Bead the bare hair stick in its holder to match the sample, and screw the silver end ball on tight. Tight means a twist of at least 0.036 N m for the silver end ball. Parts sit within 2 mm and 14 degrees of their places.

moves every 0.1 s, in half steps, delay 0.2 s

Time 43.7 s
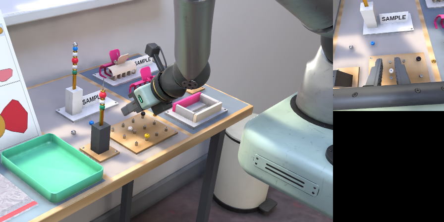C528 R494651521448570549569500573022e523532446

R500502500
hold
hold
R500516500
R501532502
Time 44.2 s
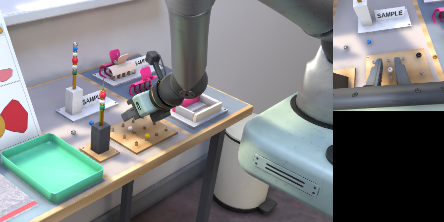C528 R494653521449570550570500571022e522534445

R501532502
R502524499
R499514498
R499508498
R500504500
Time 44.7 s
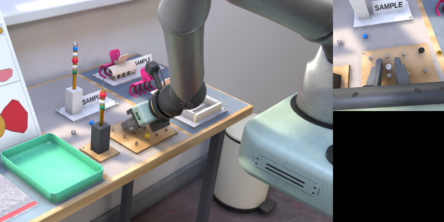C528 R494660521449570550570500571022e518542444

hold
hold
R500500500500500500486
hold
hold
hold
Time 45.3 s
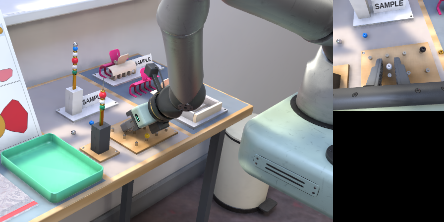C528 R494660521449570550570500571011e518542444

R500496500
R498480496499496498500
R497460493499490498500
R490438487498480496500
R485426480498468494500
R486426478496464495500e545400555
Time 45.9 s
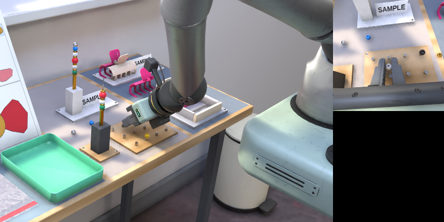C528 R493654520447571547566500575011e522532447

R485428476497462497500
R485430474497462497500
R484432472497462499500
R484436472500462500500
R480436469501462502500
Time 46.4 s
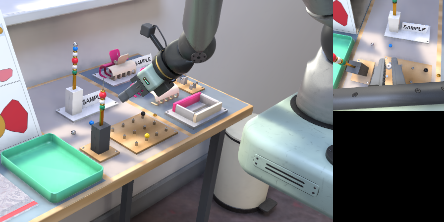C528 R489634513437574524535500594011e538507461

R476436465499462503500
R475438461497464503500
R470444456498466505500
R466452451501468506500
R471472458500476504500
